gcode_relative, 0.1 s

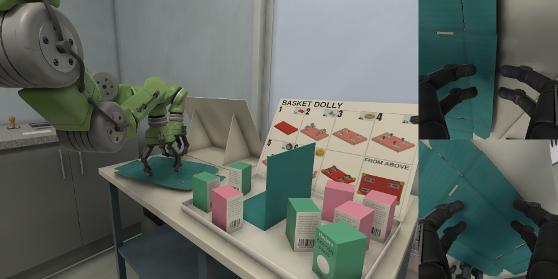R 451 79 45, 7 2 -100, -90 42 -5, 71, tips 18 -43 146, 18 44 146, -18 44 146, -18 -44 146. L 587 207 26, -13 -5 -99, 94 31 -14, 30, tips 18 23 131, 18 -23 130, -18 -23 130, -18 23 131. Base. Camera 51 -587 320, 66 72 -23, 73 -68 -1

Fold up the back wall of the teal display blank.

T1 G91 G1 X13.7 Y0.7 Z-1.4 A0.2 B0.9 C-9.8 S72.0
T1 M100 (thumb) 0.0 -1.1 -0.6
T2 G91 G1 X-1.8 Y4.4 Z-0.6 A0.0 B0.0 C0.0 S29.9
